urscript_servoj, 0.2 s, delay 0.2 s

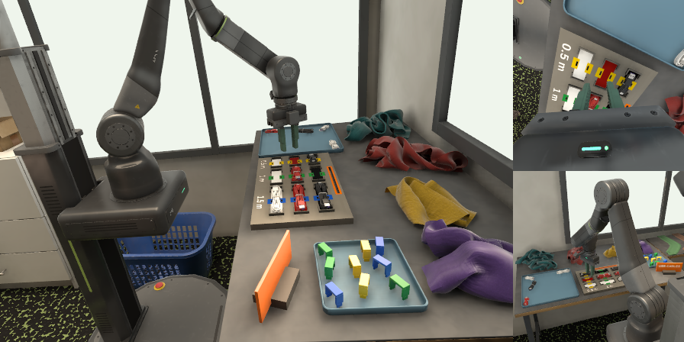R joints -21 38 93 0 49 -96, 515 107 76, 0 -1 -100, 88 47 0, 30. Torso joints 422. Base. Camera 510 -841 433, -10 90 -41, 99 6 -11
servoj([-0.3734, 0.6547, 1.6306, -0.0069, 0.8558, -1.6794])
rq_move(184)
set_torso([0.422])
set_base([0.000, 0.000, 0.0000])

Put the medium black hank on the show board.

servoj([-0.5337, 0.7330, 1.4775, -0.0044, 0.9302, -1.7111])
